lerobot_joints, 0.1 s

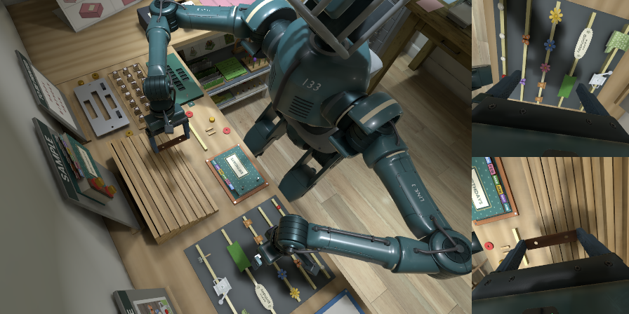R joints 82 45 -86 108 -91 79 -27, 438 -133 110, 1 21 -98, 100 -1 1, 99. L joints 101 75 -107 122 89 -83 -44, 369 322 111, 0 0 -100, 100 -1 0, 110. Torso joints 369. Base. Camera 609 367 936, -33 -37 -87, -83 55 9
{"right_j1.pos": 82.5, "right_j2.pos": 45.2, "right_j3.pos": -86.3, "right_j4.pos": 108.3, "right_j5.pos": -90.6, "right_j6.pos": 79.1, "right_j7.pos": -26.7, "right_grip.pos": 90, "left_j1.pos": 100.7, "left_j2.pos": 74.8, "left_j3.pos": -106.9, "left_j4.pos": 121.6, "left_j5.pos": 88.8, "left_j6.pos": -82.9, "left_j7.pos": -44.5, "left_grip.pos": 100, "t1.pos": 368.7, "forward.pos": 0.0, "left.pos": 0.0, "turn_left.pos": 0.0}

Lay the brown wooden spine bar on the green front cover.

{"right_j1.pos": 81.4, "right_j2.pos": 39.1, "right_j3.pos": -87.3, "right_j4.pos": 114.4, "right_j5.pos": -94.6, "right_j6.pos": 78.3, "right_j7.pos": -14.3, "right_grip.pos": 85, "left_j1.pos": 100.7, "left_j2.pos": 74.9, "left_j3.pos": -106.9, "left_j4.pos": 121.6, "left_j5.pos": 88.9, "left_j6.pos": -82.9, "left_j7.pos": -44.5, "left_grip.pos": 100, "t1.pos": 368.7, "forward.pos": 0.0, "left.pos": 0.2, "turn_left.pos": 0.0}
